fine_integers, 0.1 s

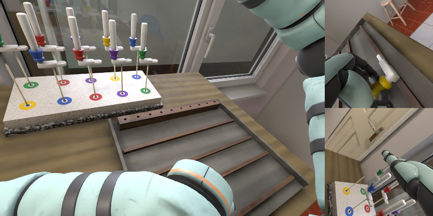R 585 -46 295, 17 17 -97, 67 70 24, 25, tips 47 87 63, 22 121 81, 3 129 86. L 297 -234 21, 0 0 -100, 0 100 0, 9, tips 14 -23 90, 15 -52 91, 5 -37 57. Base. Head -29 20. Camera 281 -46 383, 63 -45 -64, -44 -88 18
58466,-4594,29501,11289,28148,3419,2506,4715,8713,6258,2205,12102,8116,317,12855,8611,29652,-23393,2146,30,31379,-71,929,1420,-2268,9047,1482,-5226,9133,514,-3688,5737,0,0,0,-4997,3523

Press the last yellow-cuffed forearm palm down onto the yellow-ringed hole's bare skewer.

58489,-4625,29486,11290,28148,3412,2486,4736,8717,6250,2199,12070,8179,324,12810,8671,29662,-23436,2285,22,31382,-68,0,1388,-2798,8813,1626,-4259,8695,513,-3681,5526,1,-14,1,-4991,3523
